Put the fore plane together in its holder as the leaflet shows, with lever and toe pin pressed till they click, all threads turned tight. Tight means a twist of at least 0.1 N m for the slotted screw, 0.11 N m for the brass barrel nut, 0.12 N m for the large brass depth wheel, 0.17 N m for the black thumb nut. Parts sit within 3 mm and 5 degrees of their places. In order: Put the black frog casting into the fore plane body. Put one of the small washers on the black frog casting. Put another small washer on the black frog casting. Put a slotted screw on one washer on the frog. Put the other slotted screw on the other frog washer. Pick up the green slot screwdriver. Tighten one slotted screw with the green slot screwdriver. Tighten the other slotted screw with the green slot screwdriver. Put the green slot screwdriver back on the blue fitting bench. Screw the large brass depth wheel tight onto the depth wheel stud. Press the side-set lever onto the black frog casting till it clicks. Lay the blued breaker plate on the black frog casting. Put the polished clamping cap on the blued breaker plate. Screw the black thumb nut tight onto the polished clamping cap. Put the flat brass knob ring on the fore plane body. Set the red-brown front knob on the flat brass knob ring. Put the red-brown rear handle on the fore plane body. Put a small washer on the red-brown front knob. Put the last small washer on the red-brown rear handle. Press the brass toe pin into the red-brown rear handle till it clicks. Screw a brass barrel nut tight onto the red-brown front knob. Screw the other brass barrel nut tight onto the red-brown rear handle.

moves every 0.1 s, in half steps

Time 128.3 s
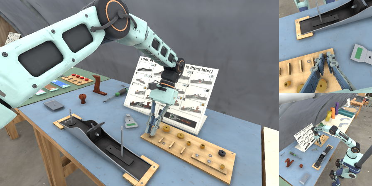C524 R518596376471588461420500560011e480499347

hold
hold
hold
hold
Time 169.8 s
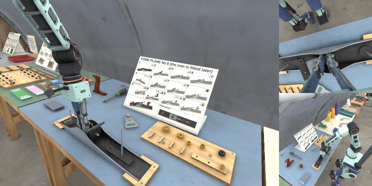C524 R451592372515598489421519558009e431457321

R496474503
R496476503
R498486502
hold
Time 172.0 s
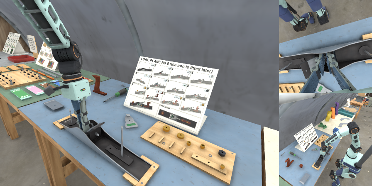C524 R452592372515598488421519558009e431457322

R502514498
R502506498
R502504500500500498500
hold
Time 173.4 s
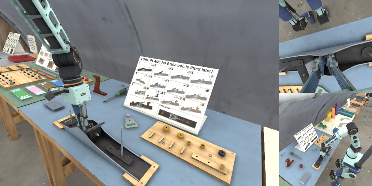C524 R452595372516598489421520558009e430459324

R500506498
hold
hold
R498500502
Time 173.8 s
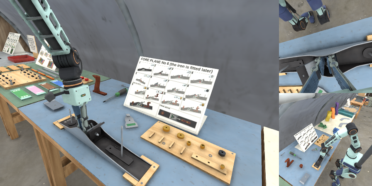C524 R452596371516598489421520558010e430459324

hold
hold
R498500502
R502500500500500498500
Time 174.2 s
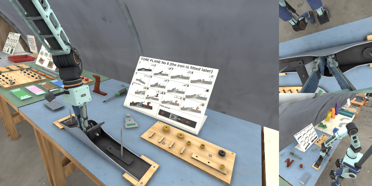C524 R452596371516598489421520558009e430459324

R500500500
R500500500
hold
R500500500500500500510
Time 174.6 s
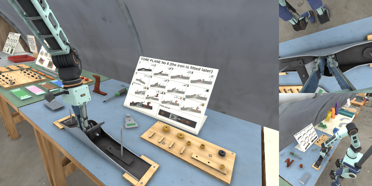C524 R452596371517598488421521558009e430459324

R500500500500500500505
hold
hold
hold
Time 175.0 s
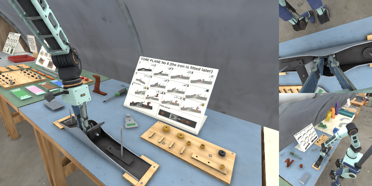C524 R452596371517598488421521558014e430459324

hold
hold
R496472503502500502500
R491442507
R489426509
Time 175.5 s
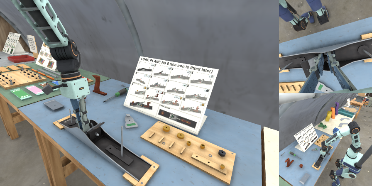C524 R451587372516598489421519558015e431456320

R489422509
R493430505498498502500
R498444502
R498468500
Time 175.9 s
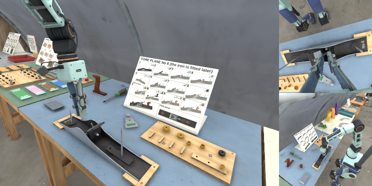C524 R449574373515598489420519558015e432452311

hold
hold
hold
hold
B502502500
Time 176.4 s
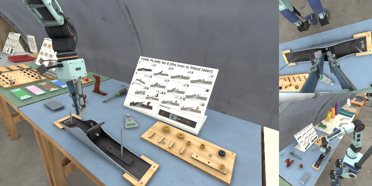C524 R449573373516598489421519558015e432452311

B505507500
B508513500
B512517500
B515521500
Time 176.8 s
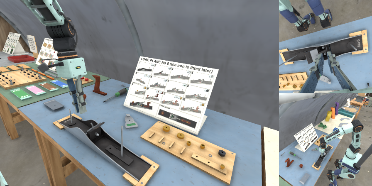C524 R447573379516598489421519558015e430452316

B517525500
B519528500
R500500502 B522531500
B524534500
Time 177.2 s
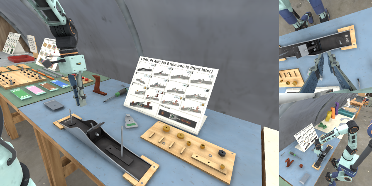C524 R443573393516598489421519558015e426452330

B525536500
B524536500
B525536500
B524535500
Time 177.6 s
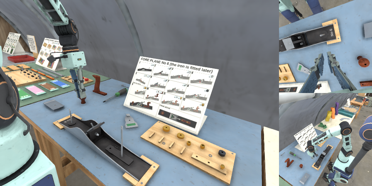C524 R437573409516598489421519558015e419452349

B524534500
B523532500
B520529500
B518527500
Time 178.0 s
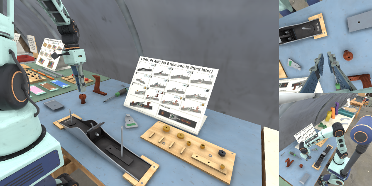C524 R431573428516598489421519558015e414452366

B516523500
B513519500
B510514500
B507509500
